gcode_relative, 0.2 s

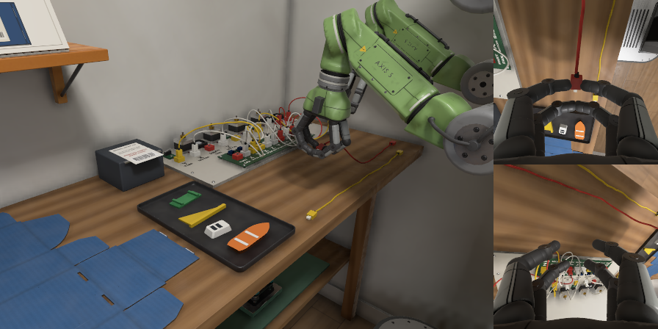R 427 -121 142, 11 34 -93, -35 90 28, 48, tips 18 -31 146, 18 33 147, -18 21 147, -18 -18 147. L 352 160 106, 13 3 -99, -99 -2 -14, 10, tips 18 13 130, 18 -13 130, -18 -6 132, -18 6 132. Base. Camera -28 831 416, 60 -69 -41, -75 -66 1

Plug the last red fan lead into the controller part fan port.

T1 G91 G1 X8.3 Y20.0 Z16.9 A4.4 B0.0 C0.0 S48.0
T2 G91 G1 X23.8 Y-32.9 Z7.3 A-10.0 B-5.3 C-1.4 S0.0
T2 M100 (thumb) 0.0 -1.1 -0.5
T2 M100 (index) 0.0 2.0 -1.5
T2 M100 (middle) 0.0 2.0 -2.1
T2 M100 (ring) 0.0 -2.1 -2.1
